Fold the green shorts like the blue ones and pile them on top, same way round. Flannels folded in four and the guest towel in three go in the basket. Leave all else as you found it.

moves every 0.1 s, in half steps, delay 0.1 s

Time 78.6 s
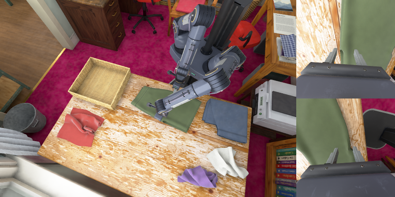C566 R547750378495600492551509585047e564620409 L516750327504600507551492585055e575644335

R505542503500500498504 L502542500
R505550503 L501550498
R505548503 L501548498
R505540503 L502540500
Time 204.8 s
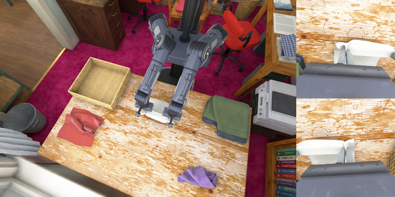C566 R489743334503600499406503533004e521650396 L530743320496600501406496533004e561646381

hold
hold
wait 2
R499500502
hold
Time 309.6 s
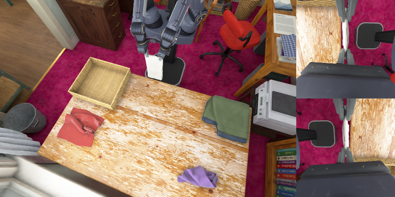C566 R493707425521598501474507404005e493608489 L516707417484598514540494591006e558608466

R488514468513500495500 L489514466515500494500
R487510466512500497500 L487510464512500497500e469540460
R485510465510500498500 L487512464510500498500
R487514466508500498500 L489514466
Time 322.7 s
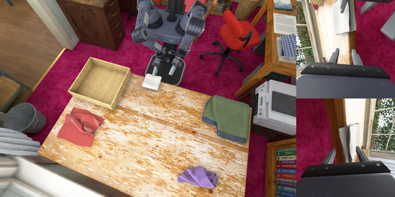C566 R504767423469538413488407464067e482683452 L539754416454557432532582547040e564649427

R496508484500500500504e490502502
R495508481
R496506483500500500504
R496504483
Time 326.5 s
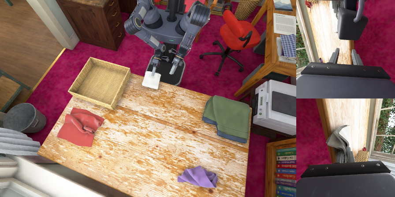C566 R501754415472551419484414452010e472665455 L540749415458568439538574556040e568636432

R483452496512500497500e466434529 L505482495512500491505
R476450496510500498500 L503480495512500491500
R470450497509500496500 L503480495513498493500
R464450497509500496500 L504480493514492497500
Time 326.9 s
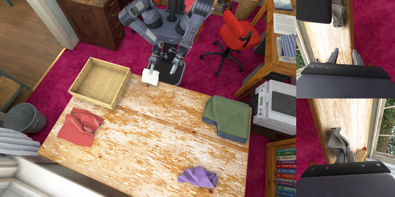C566 R497744414473557423482418446010e466652460 L541745414463575445542566562045e571625439

R462452497510500498500 L504480491515484500500
R458454496508502498500e463442551 L504478491516480500500
R455456495507502496500 L504478491516480500500
R453460495509500496500 L501478489517480502500
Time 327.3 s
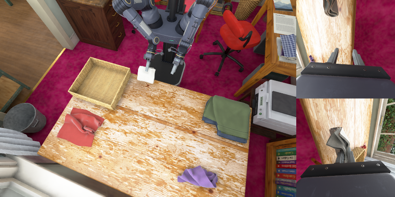C566 R489733413474562426480422441010e458639470 L542740412469581450535558574045e574617446

R456464497510500498500 L503478487517478502503
R453464495510500498500 L504476484517478502500
R449468494511500495500 L503476487515480502500
R445468495511500495500e481462554 L502476485517480502500
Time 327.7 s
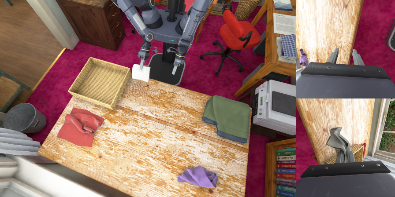C566 R478724411476568431478427435010e452626484 L543734408476587457520548586045e574610454

R443470496512500497500 L502476483516478500504
R441472494512500497500 L502476483516478500500
R441474494509500496500 L502476485515480502500
R456482497507500496500 L503482487511486501500
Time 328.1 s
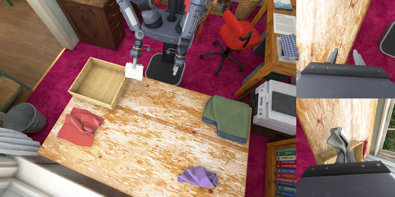C566 R467719410477573436476432431010e450621491 L543729405481591464507538592049e570608459

R471490499506500499500 L502488491508490500500
R479498499506500499500e520482507 L503494495506492500500
R480498501e546472501 L503494495504494501500
R482502502506500499500e576462491 L503492495504494501500
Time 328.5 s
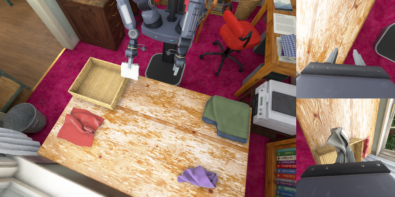C566 R460717409479576439475435428010e451617495 L543727403482593468500532595049e568607462

R482498502e599460485 L501492496504494501500
R485490500e581474492 L501496496
Re539488498 L502500500502498500500
hold
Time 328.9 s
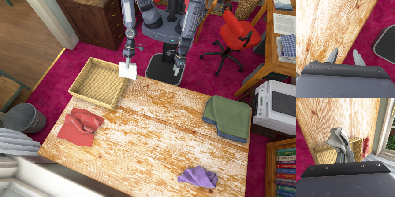C566 R456714408479577440475436427010e467610494 L543725402483594470497530595049e567607463

R499506504
Re502502500
Re494502501
Re490504502
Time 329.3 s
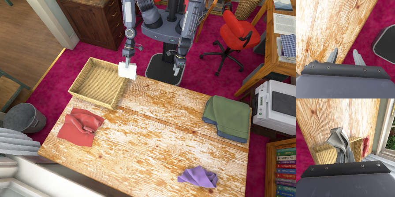C566 R456714408479577440475436427010e470609493 L543725402483594471496529596049e566607463

Re490504502
R501508506e488504503
R502510508e488504503 L502502501
R502508508e496502501
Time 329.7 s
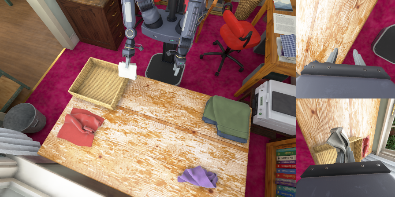C566 R456715408479577440475436427010e469610493 L543725402483594470496529596049e566607463

hold
hold
hold
hold
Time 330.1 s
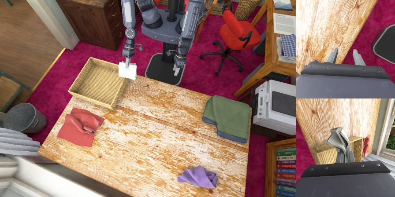C566 R456715408479577440475437427010e468610493 L543725402483594470496529596049e567607463

hold
hold
hold
B503500500
B513500500
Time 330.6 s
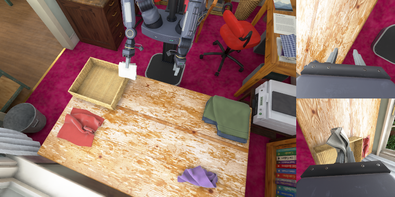C566 R456715408479577440475437427010e468610493 L543725402483594471496529596049e567607463

B528500500
B543500500
L499504496 B551500500
B553500500
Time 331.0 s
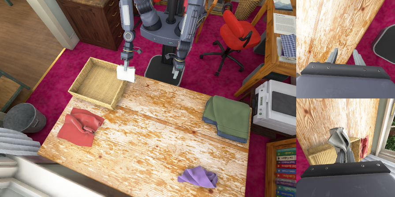C566 R453715399479577440475436427010e464610483 L540725392483594470496530595049e563607453

B547500501
B538500501
B525500500
B510500500
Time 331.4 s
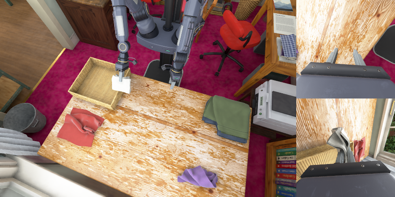C566 R446715379479577440475437427010e458610464 L533725373483594471496529596049e557607434

hold
hold
R500508502
hold
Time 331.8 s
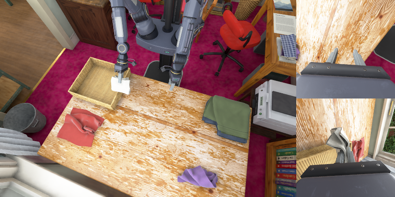C566 R446714377479577440475436427010e457610462 L533724371483594470496530595049e556606432

hold
hold
R501502504
hold
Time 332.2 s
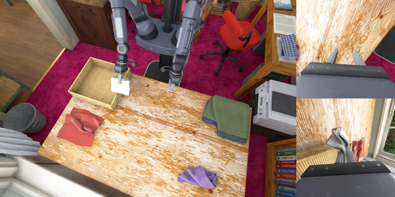C566 R445715377479577440475437427010e457610462 L533725370483594470496529596049e556607432

hold
hold
hold
hold
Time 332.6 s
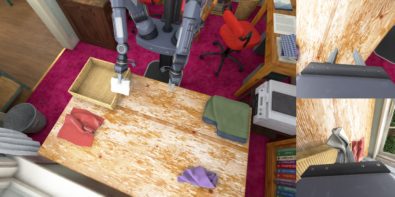C566 R445715376479577440475437427010e458610462 L533725370483594470496529596049e556607432

hold
hold
hold
hold
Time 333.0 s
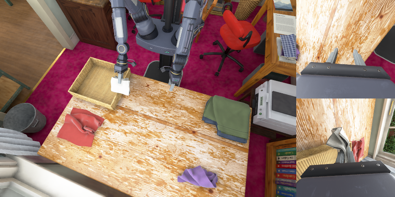C566 R445715377479577440475437427010e458610462 L533725370483594470496529596049e556607432

hold
R491508504504500499500e545498489
R480510503e597496469
R477500498e619502464
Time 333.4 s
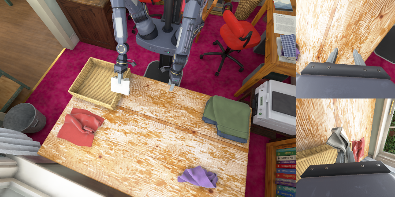C566 R444715377479578441474437426010e461609461 L532725371483594470496529596049e556607432

R475496500502500500500e586510472
R464502505504502499500e551514475
R451502500506502499500e532520471
R448504497506500499500e519522470
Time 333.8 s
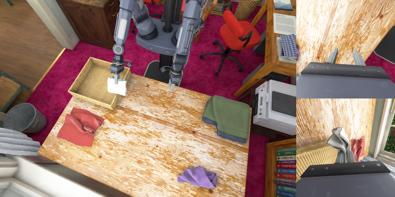C566 R437714375480579442474439426010e478611453 L533725370483594470496529596049e556607432

R450502498506500499500e512522472
R452502498506500499500e504522474
R453502495506500499500e500522475
R457502494506502499500e496522476
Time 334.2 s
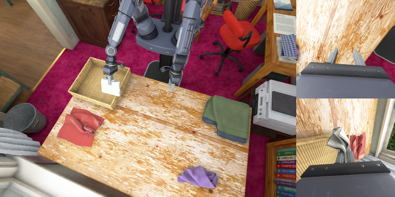C566 R427714374481581445474441423010e479615449 L533725370483594470496529596049e556607432

R464502495505502497500e495520479
R466502496505500497500e495520479
R468502496506500499500e495520479
R470508495506500499500e492524477
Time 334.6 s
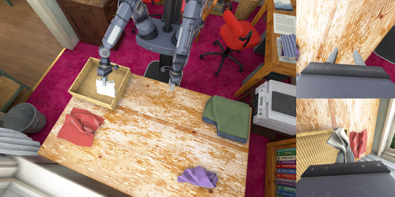C566 R419714372482583448472445422010e477619445 L533725370483594470496529596049e556607432

R473518492506500499500
R473528492506500499500
R473534492506500499500
R476540494505500497500
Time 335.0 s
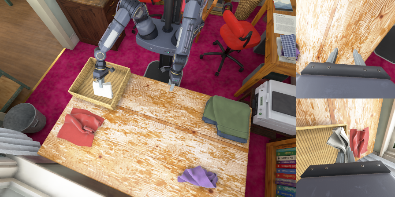C566 R413717370482585451472448419010e474624440 L533725370483594470496529596049e556607432

R480544493505500497500
R484548494505500497500
R486546495506500499500e489542474
R491542498506500499500
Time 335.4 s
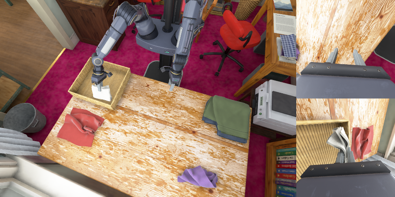C566 R408727368484588454471452418010e469632435 L533725370483594470496529596049e556607432

R496540501
R499536504
R501534506498500500500
R502534510496500501500
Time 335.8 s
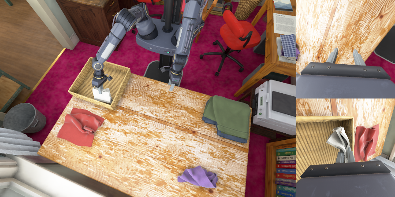C566 R406735368485589456471454416010e467638432 L533725370483594470496529596049e556607432

R503532512496500501500
R503528514496500501500
R503526514496500501500e484500504
R504524516494500501500e477496508
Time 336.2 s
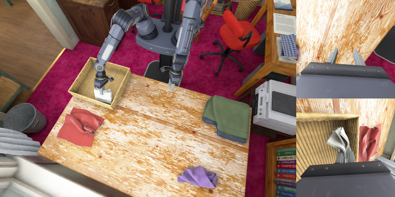C566 R407742370484587454471451418010e462638433 L533725370483594470496529596049e556607432

R504522517492500502500e469490516
R507534527496502501500e432488534
R511536526498500500500e390488561
R506512515492498502500e374492579
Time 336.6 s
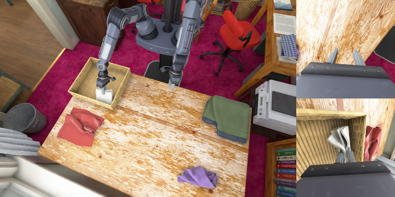C566 R408749374482585451471448420010e446636440 L533725370483594470496529596049e556607432

R507504513488498503500e381508584
R512504514488500503500e394524578
R511510518491500504500e410534570
R508506516489500505500e434534556
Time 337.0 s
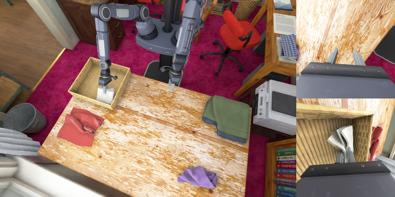C566 R409750377481582446472443423010e427639453 L533725371483594470496529596049e556607432

R510510516490500502500e453530543
R508510516492500502500e465526532
R508512516494500501500e473522525
R508512516492500502500e477520522
